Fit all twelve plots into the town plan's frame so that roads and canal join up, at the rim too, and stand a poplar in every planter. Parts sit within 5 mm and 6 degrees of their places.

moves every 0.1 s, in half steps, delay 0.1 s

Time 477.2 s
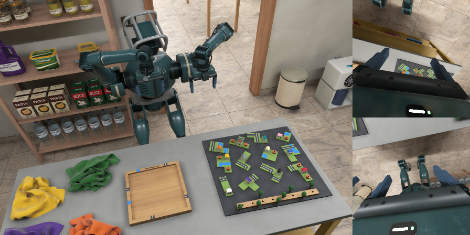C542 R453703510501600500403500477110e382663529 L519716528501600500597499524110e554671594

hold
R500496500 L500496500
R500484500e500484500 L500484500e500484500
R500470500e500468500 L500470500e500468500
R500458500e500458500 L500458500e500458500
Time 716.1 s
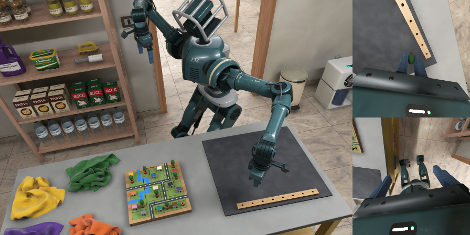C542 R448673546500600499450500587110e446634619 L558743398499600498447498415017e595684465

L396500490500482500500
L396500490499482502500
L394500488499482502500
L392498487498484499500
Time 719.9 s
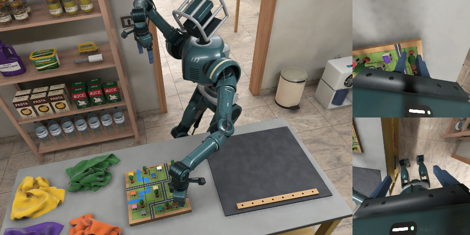C542 R448673546500600499450500587110e446634619 L486761391498600499484498401026e534714451

L500478500
L500462500
L500448500
L502434501500500500540
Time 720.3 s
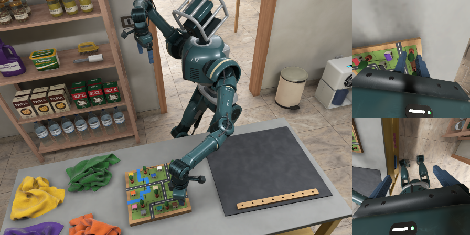C542 R448673546500600499450500587110e446634619 L486756392498600499484498401026e534712450

L502422501500500500540
L502418507500500500540
L505424514501500498540
L512442521501500498540
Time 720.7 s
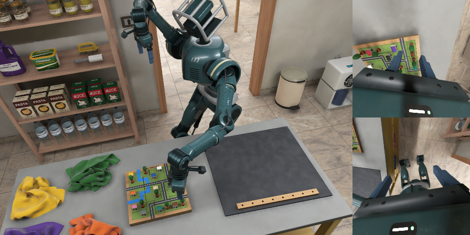C542 R448673546500600499450500587110e446634619 L487738393497600499484498401054e533703449

L516464532500500500540
L520484537500500500540
L518496536500500500533e549506494
L513502527e538500496
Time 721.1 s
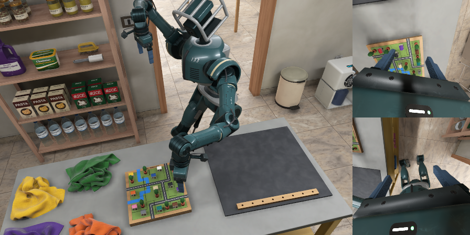C542 R449673546500600499450500587110e446634619 L490731399498600499484498401090e542705448

Le517496498
hold
hold
hold
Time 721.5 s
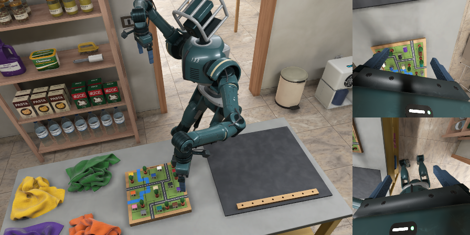C542 R448673546500600499450501587110e446635619 L491731402498600499484498401110e545704448

L492500514500502500460
L485500526500506500460e508494499
L481500536501514498460e508490499
L480500540500520500460e513492500
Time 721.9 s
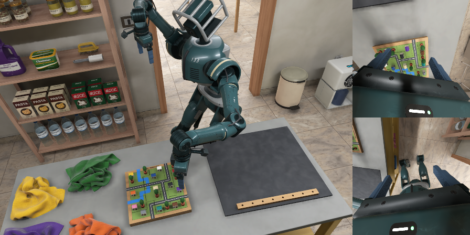C542 R448673546500600499450500587110e446634619 L489731405498600499482498402096e545704448

L477504548500526500460e511490498
L472506554501532498460e507492500
L472518554501534498465
L474534548502534501500
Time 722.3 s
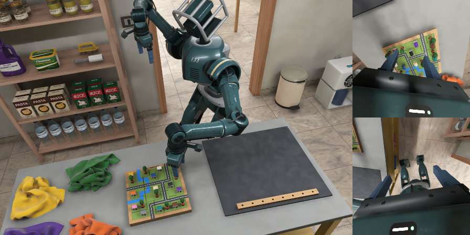C542 R449673546500600499450500587110e446634619 L484731415498600499463498407060e547702448

L481544536502532501500
L488548523502528501500
L495548514500524500500
L497544508501520498500
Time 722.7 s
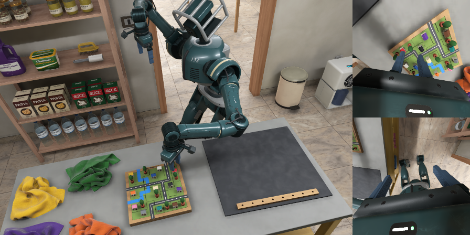C542 R448673546500600499450500587110e446634619 L479740423498600499442498419034e548705448

L498540503500514500500
L499534502500506500500
L502520501
L500506500
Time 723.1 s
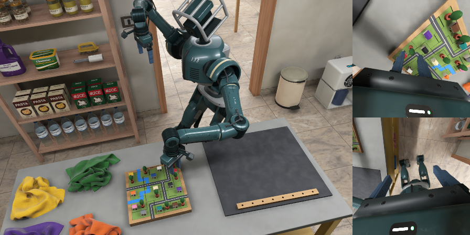C542 R448673546500600499450500587110e446634620 L479749424498600499434498425034e549708448

hold
hold
L500512500
L500524503500500503500
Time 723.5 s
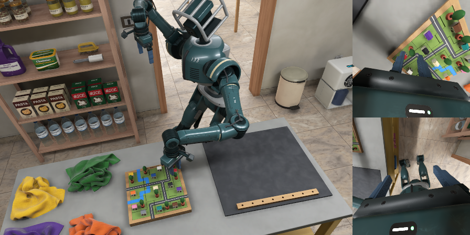C542 R448673546500600499450500587110e446634620 L479750424498600499434498425034e549708448

L500532503
L499532502
L498528499
L498520499
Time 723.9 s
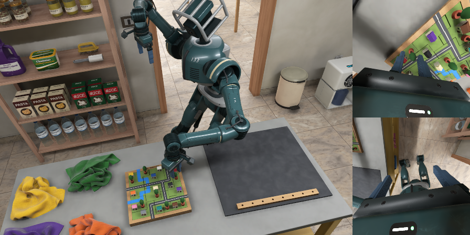C542 R448673546500600499450500587110e446634620 L479757425497600499434498425034e551710449

hold
hold
L500500500500500500466
hold
